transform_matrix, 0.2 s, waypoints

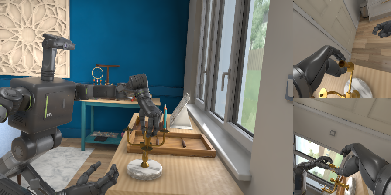R 584 -279 168, 11 90 42, 99 -15 5, 50, tips 15 14 125, 24 79 125, 6 79 125, -10 40 66, -21 39 59. L 644 -71 237, -2 -2 -100, -86 52 0, 22, tips 15 -28 124, 23 -64 125, 6 -67 125, -10 -43 56, -22 -42 51. Base. Camera 939 -850 499, -36 92 -14, 93 37 5
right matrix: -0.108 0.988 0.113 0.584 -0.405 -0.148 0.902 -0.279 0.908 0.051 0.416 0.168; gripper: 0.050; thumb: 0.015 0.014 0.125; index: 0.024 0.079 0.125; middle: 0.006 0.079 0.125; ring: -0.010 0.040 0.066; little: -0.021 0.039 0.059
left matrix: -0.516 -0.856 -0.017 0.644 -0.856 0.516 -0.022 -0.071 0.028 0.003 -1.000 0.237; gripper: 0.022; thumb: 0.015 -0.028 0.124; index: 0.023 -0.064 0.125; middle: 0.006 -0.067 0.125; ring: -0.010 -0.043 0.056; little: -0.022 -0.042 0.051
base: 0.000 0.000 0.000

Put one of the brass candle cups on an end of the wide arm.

right matrix: -0.109 0.988 0.113 0.584 -0.404 -0.148 0.903 -0.279 0.908 0.053 0.415 0.168; ring: -0.010 0.041 0.065
left matrix: -0.516 -0.857 -0.017 0.644 -0.856 0.516 -0.022 -0.071 0.028 0.003 -1.000 0.230; gripper: 0.007; thumb: 0.015 -0.038 0.122; index: 0.023 -0.061 0.125; middle: 0.006 -0.059 0.122; ring: -0.010 -0.044 0.055
